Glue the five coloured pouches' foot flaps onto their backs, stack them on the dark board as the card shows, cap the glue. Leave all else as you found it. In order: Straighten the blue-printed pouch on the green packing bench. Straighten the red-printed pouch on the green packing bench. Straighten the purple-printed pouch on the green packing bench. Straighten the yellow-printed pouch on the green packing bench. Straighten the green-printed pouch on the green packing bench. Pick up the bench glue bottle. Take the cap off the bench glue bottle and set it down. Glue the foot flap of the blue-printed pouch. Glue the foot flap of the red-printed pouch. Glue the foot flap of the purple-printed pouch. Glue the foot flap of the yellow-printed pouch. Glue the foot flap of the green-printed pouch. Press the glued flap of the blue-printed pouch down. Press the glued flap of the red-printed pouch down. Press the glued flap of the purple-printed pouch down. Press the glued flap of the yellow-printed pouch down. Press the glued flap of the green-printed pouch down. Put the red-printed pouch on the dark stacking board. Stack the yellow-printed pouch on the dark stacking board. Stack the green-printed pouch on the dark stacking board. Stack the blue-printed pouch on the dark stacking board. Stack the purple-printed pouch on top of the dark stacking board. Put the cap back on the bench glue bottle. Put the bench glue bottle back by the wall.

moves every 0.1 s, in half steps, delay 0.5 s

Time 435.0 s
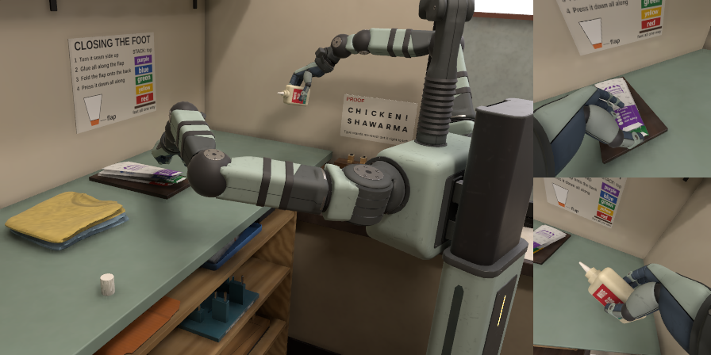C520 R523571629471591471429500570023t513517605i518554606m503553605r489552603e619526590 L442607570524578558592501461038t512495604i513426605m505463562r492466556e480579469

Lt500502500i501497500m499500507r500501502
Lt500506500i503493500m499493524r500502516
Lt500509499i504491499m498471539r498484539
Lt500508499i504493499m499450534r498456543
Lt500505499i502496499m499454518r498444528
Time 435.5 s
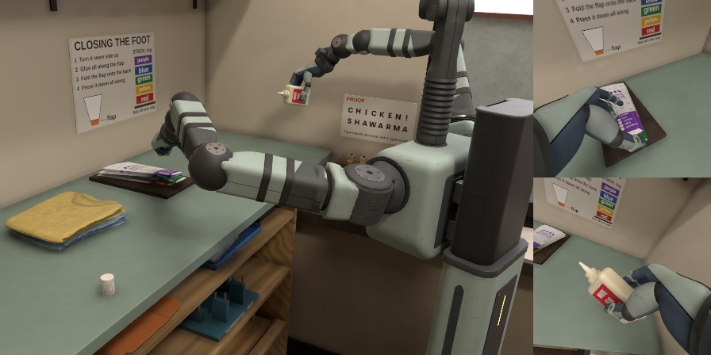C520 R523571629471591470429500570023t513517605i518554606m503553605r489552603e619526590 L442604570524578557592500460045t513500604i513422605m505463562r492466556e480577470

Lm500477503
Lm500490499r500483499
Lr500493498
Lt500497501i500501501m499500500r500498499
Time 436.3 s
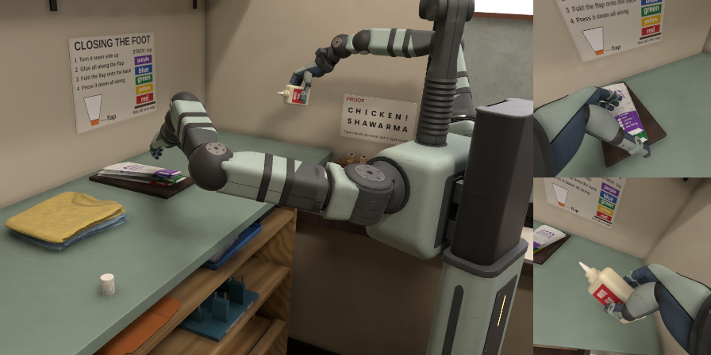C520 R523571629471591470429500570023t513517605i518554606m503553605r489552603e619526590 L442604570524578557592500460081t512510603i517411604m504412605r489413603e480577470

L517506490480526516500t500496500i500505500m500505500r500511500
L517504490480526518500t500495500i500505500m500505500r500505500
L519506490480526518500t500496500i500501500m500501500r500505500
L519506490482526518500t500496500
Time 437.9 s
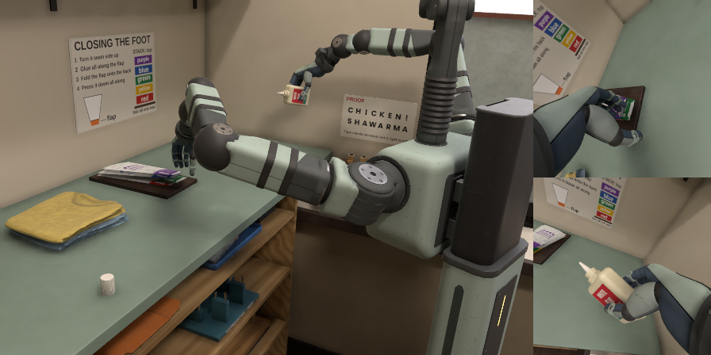C520 R523571629471591470429500570023t513517605i518554606m503553605r489552603e619526591 L453611560501600501544501410048t513491605i517431605m503430605r489430602e482568474

B491517515
B484528526
B477538536
B473545542
B470551547
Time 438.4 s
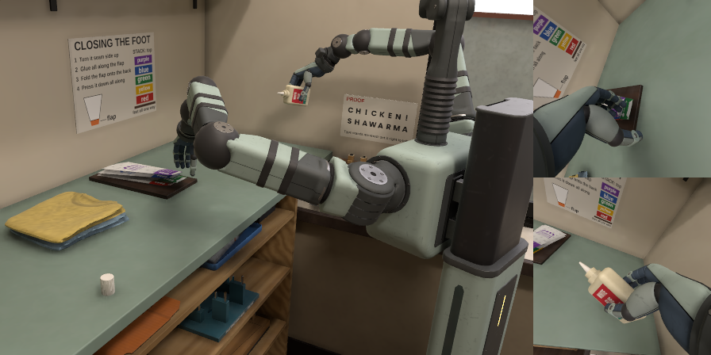C520 R523571629471591470429500570023t513517605i518554606m503553605r489552603e619526590 L453611560500600500543500410048t513491605i517431605m503430605r489430602e482568475

B467554550
B467554551
B469551548
B472547544
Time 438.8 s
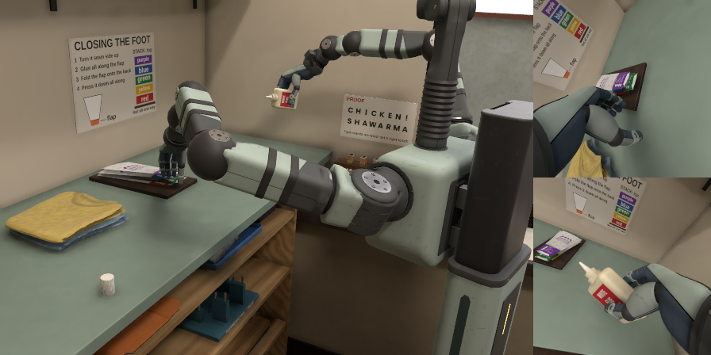C520 R511572611473591468424500565023t513517605i518554606m503553605r489552603e610526579 L447611537500600500549500413048t513491605i517431605m503430605r489430602e481568453

L504500504 B476540538
B482531530
B488521520
B494510509
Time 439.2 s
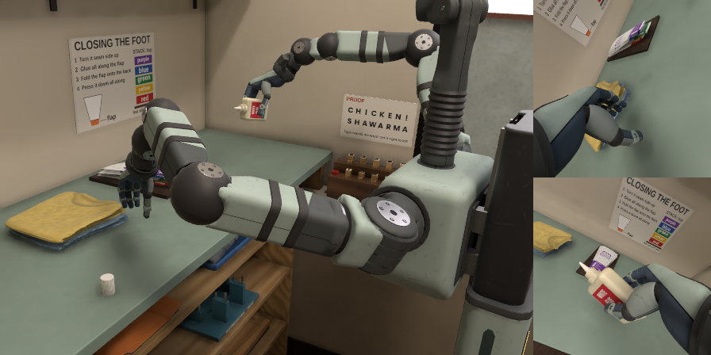C520 R491571569478591465415500553023t513517605i518554606m503553605r489552603e593526553 L438611487500600500562500421048t513491605i517431605m503430605r489430602e484568410

hold
hold
hold
hold
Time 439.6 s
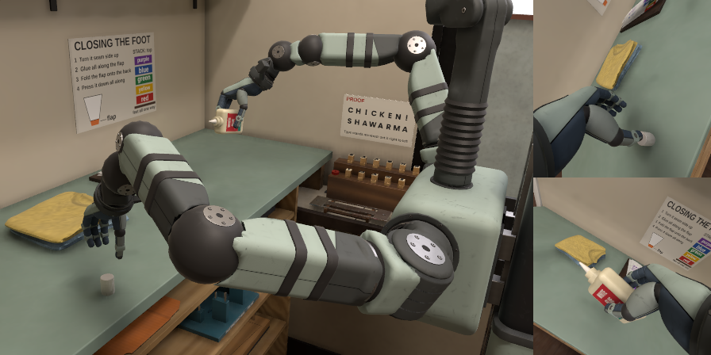C520 R479571535482591463410500543023t513517605i518554606m503553605r489552603e583526532 L436611447500600500570500429048t513491605i517431605m503430605r489430602e491568377

hold
hold
hold
L502512504
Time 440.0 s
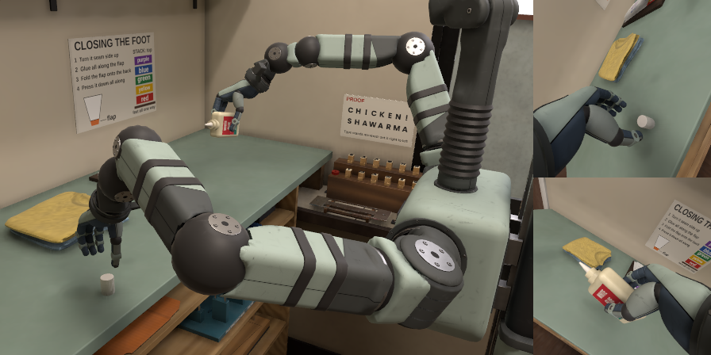C520 R478572532483591462409500541023t513517605i518554606m503553605r489552603e582526529 L436611443500600500571500430048t513491605i517431605m503430605r489430602e492568373

L499524506
L500518504
L502506502
hold
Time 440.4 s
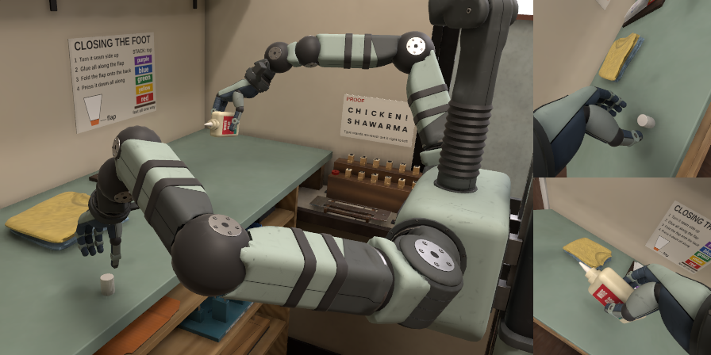C520 R478571531483591462409500541023t513517605i518554606m503553605r489552603e582526529 L436611442500600500572500430048t513491605i517431605m503430605r489430602e493568372

hold
L502520500500498500500
L502542500
L502552498
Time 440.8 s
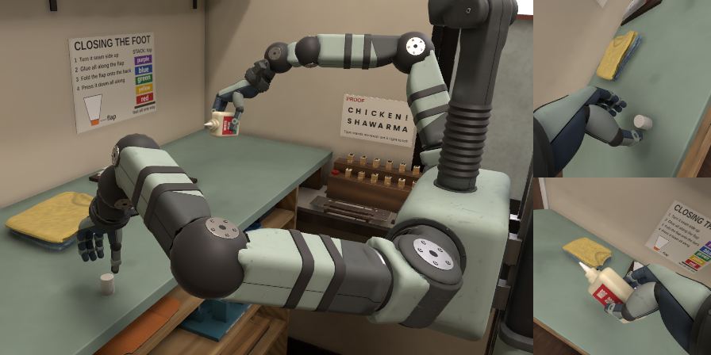C520 R478571531483591462409500541023t513517605i518554606m503553605r489552603e582526529 L436614443500600500571500430048t513491605i517431605m503430605r489430602e492569373

L502546498
Ri499492498m501496499r500497499 L504526500
L504508500
hold
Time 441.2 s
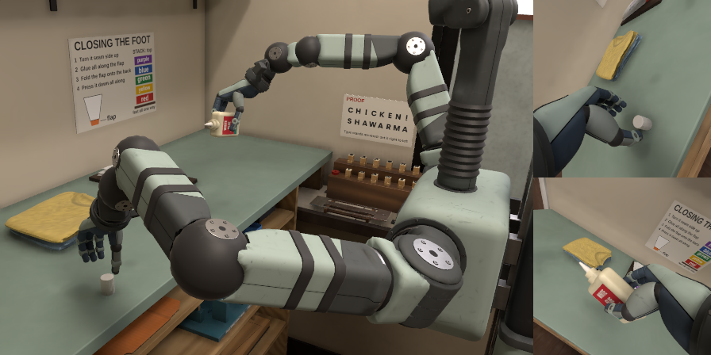C520 R478571531483591462409500541023t513517605i518554606m503553605r489552603e582526529 L436616444500600500572500430048t513491605i517431605m503430605r489430602e492570372

Lt500499500i500502500m500502500r500502500
Lt500495500i500505500m500505500r500505500
Lt500492500i500508500m500508500r500508500
Lt500489500i500510500m500510500r500510500
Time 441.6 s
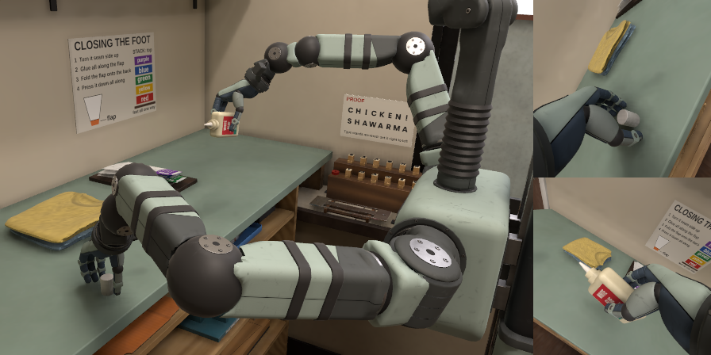C520 R478571531483591462409500541023t513517605i518554606m503553606r489552603e582526529 L436626444500600500572500431048t513491605i517431605m503430605r489430602e491574371

Lt500489500i500511500m500511500r500511500
Lt500489500i500511500m500511500r500511500
Lt500496500i500505500m500505500r500505500
Lt500501500m500502500r500504500
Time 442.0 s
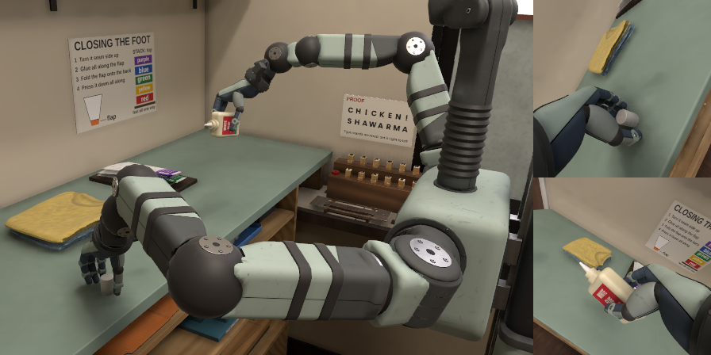C520 R478571531483591462409500541023t513517605i517554606m504553606r489552603e582526529 L436626444500600500572500431043t513488605i517434605m503433605r489433602e492574371

Lt501492497i500505498m500502498r500504500
Lt502482494i500509497m500504498
Lt502477492i500512496m500505498
Lm500506498
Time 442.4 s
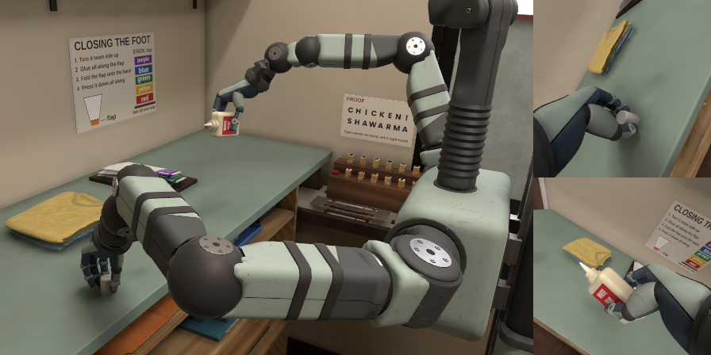C520 R478571531483591462409500541023t513517605i517554606m504553606r489552603e582526529 L436626444500600500572500431019t513477605i517446606m503445606r489446602e492574371

Li499514496m501507498r500502500
Li499514495m501508497
hold
Rt501518496i500491497m500496498r501496499 L502490500
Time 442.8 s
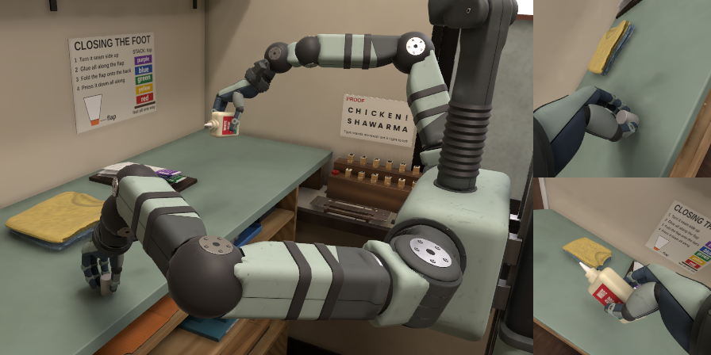C520 R478571531483591462409500541023t513517605i517554606m504553606r489552603e582526529 L436626444500600500572500431017t513476604i518447605m503446605r489450602e492574371

Rt501524493i500488496m500494497r501496498 L502452500
Rt501526492i499487495r501495498 L506412501t502481493i499512495m500507497
Ri499487496 L524398502504500500500e507464507
Rt501525493m500494498r500497499 L546404504510500501500e515466489
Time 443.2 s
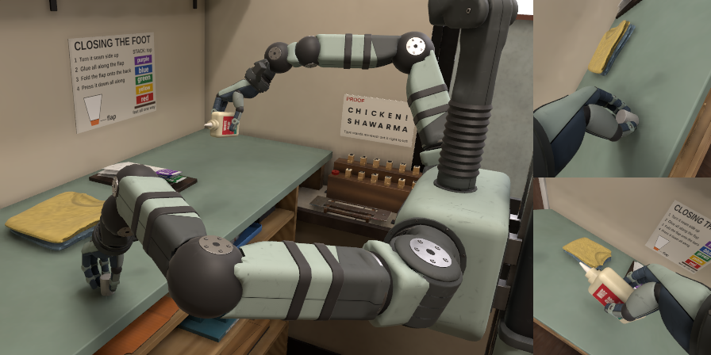C520 R478571531483591462409500541023t513517605i517554606m504553606r489552603e582526529 L436626444500600500572500431016t513475604i518447606m504446605r489452602e492574371

L570428506514498501500t502482494i499512496e525472466
L590444508518498502500
L598456509520498500500m501506498
L601456511522500500500
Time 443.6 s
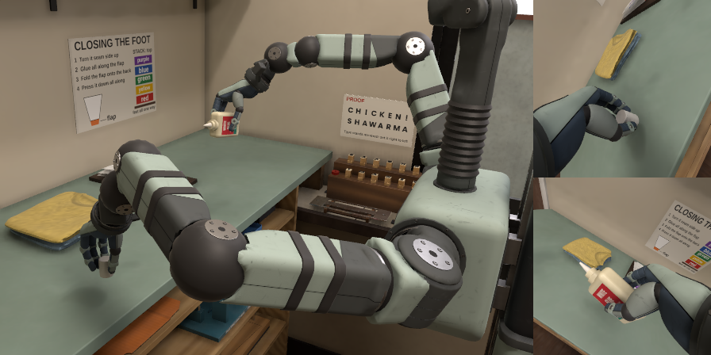C520 R478571531483591462409500541022t513518605i517553606m504553605r489551602e582526529 L437614444500600500572500431016t513475604i518447605m503446605r489452602e492569372

L601458511520500500500
R503500494498500502500 L601458511520498500500
R505518466489498509500 L601458511520498502500
R508538438478498518500 L595460511520492500500
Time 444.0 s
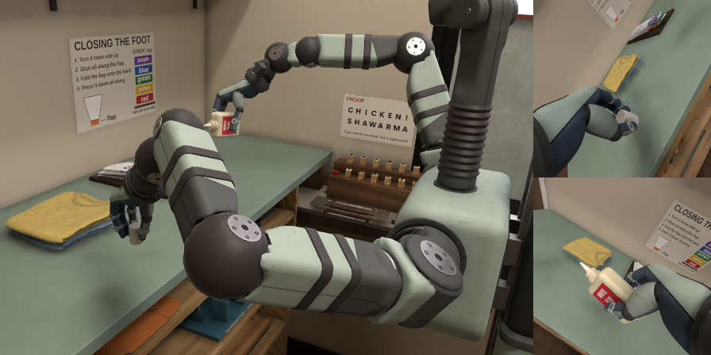C520 R478571531483591462409500541022t513518605i517554606m503553606r489552602e582526529 L453599446499599512573509432016t513475604i518447605m503446605r489452602e497564365

R509548423472496521500 L561474510513458485500e514444517
R509548423470496521500 L524490506507422469500e525392559
R507550424470496521500 L506498505504404462500e547364583
R509550425470496521500 L502498502503398464500e567366597
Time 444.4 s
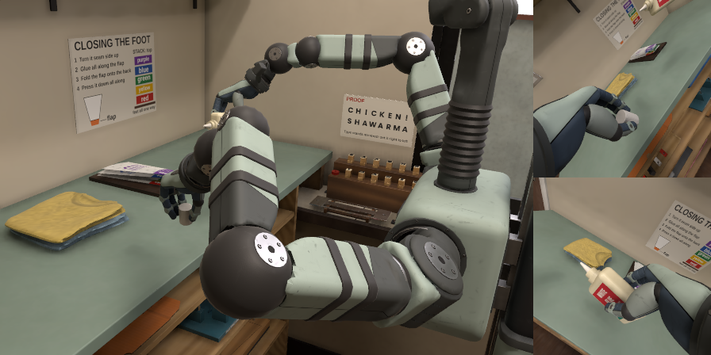C520 R478572530482590461409499541022t513518605i517554606m503553606r489552602e582526529 L474590449498596527573520435016t513475604i518447605m504446605r489452602e503563357

R509548421472498521500 L502498500503398464500e580382608
R508548418472498521500 L502498498503398464500e586404612
R505548420472496521500 L500498498503398464500e576432615
R505550420470496521500 L500498500504398462500e563456618
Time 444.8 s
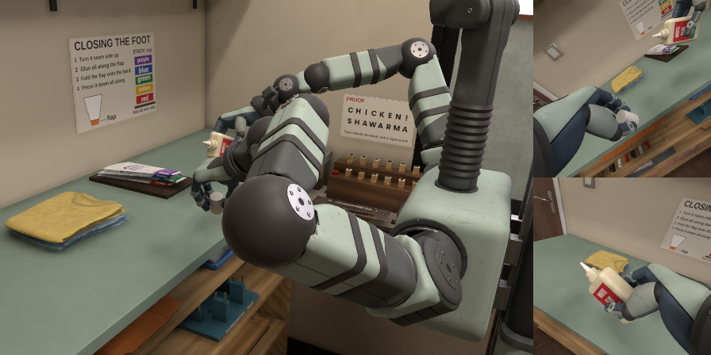C520 R479582513470577443408494539022t513518605i517554606m503553606r489552603e586530537 L485586450498594534595512470016t513475604i518447605m504446605r489452602e508551360

R506550418470496523500 L500500500504398462500e548476615
R506550418472496523500 L502500500503400464500e534492614
R506550418472496521500 L502500498503400464500e524506611
R506550416472496521500 L502500498504402462500e510520605
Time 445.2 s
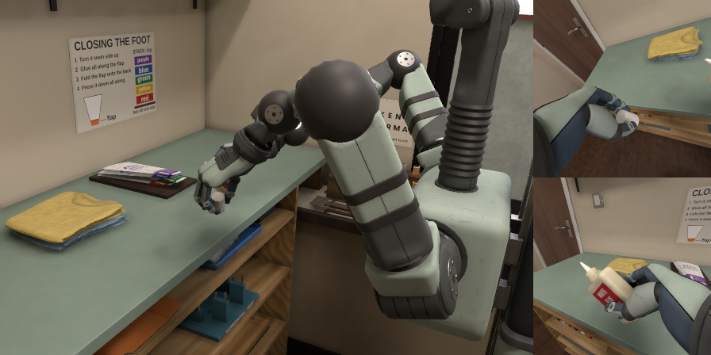C520 R480592495461557428409488539022t513518605i517554606m503553606r489552603e581537544 L485586450498594534589486544016t513475604i518447605m504446605r489452602e524525382

R506550416470496521500 L502500498504402462500
R505546424472498521500 L502502498504400462500e481538579
R504528452483500514500 L502502500506400462500e465528533
R504508482493500505500 L505498494505408464500e449516487
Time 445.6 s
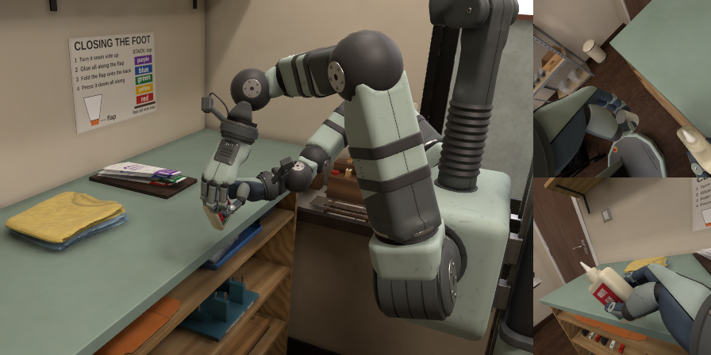C520 R481603478456533416410481539022t513518605i517554606m503553606r489552603e566552549 L484586450497594534527468591016t513475604i518447605m504446605r489452602e535519407

L507498495502442478500
L504500496501480492500
hold
hold
